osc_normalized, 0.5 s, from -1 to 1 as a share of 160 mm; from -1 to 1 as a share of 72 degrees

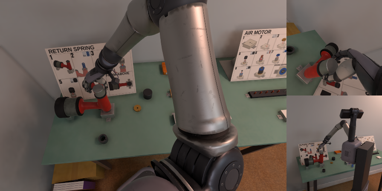R 509 -103 223, 0 0 -100, 50 87 0, 54, tips 13 6 105, 20 72 105, 5 72 105, -8 34 55. Base. Head -37 57. Camera 107 -44 715, 44 -33 -84, -60 -80 0

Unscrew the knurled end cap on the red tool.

[-0.001, -0.004, -0.004, -0.003, -0.002, -0.791, -0.33, 0.000, 0.000, 0.000, 0.000, 0.000, 0.000, 0.000, 0.000, 0.000, 0.000, 0.000, 0.000, 0.000, 0.000, 0.000, 0.000, 0.000]
